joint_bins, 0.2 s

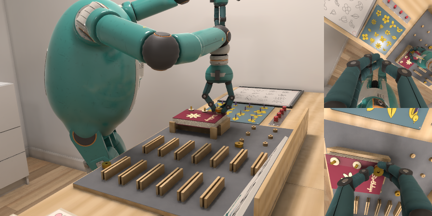R joints 55 64 -46 113 77 -95 74, 413 -258 86, 0 0 -100, 95 -32 0, 11, tips 0 -17 145, 12 7 145, -12 16 147. L joints 113 31 -67 74 -77 103 -21, 468 -17 336, 0 0 -100, -1 -100 0, 0, tips 0 5 144, 12 -4 147, -12 -4 147. Torso joints 479. Base. Camera 208 -1293 375, 1 97 -26, 100 -2 -5

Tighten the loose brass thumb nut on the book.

124 123 135 127 125 121 219 0 128 128 128 128 129 129 128 128 128 128 128 128 129 128 128 128 0 128 128 128 128 128 128 128 128 128 128 128 128 128
